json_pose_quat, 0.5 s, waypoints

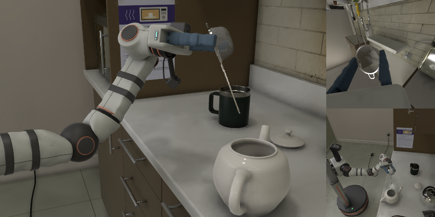R 403 -601 281, -12 -99 1, 96 -12 -27, 63. Camera -305 -762 386, 88 36 -31, 38 -93 -1
{"arm": {"position": [0.403, -0.601, 0.281], "rotation": [0.395, 0.458, 0.535, -0.591], "gripper": 0.063}}

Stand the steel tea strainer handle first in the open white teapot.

{"arm": {"position": [0.337, -0.654, 0.279], "rotation": [0.387, 0.660, 0.377, -0.523], "gripper": 0.054}}
